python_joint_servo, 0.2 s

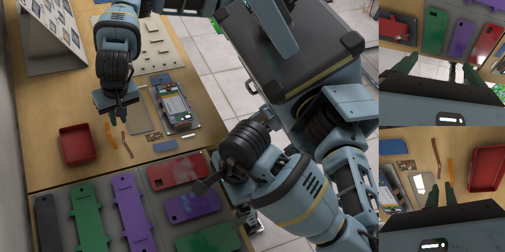R joints 132 14 -91 83 -81 93 -30, 541 -28 60, -1 -1 -100, 99 15 -1, 17. L joints 135 69 -73 123 110 -111 58, 392 327 152, 0 0 -100, 0 -100 0, 110. Torso joints 319. Base. Camera 654 612 867, -29 -55 -79, -93 35 9
right.servo_j([2.301, 0.241, -1.595, 1.445, -1.420, 1.615, -0.519])
right.gripper.move(0.017)
left.servo_j([2.354, 1.208, -1.272, 2.148, 1.921, -1.936, 1.017])
left.gripper.move(0.110)
torso.move(0.319)
base.move(0.000, 0.000, 0.000)

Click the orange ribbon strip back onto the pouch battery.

right.servo_j([2.273, 0.194, -1.609, 1.325, -1.454, 1.596, -0.618])
left.servo_j([2.354, 1.208, -1.272, 2.149, 1.922, -1.935, 1.018])
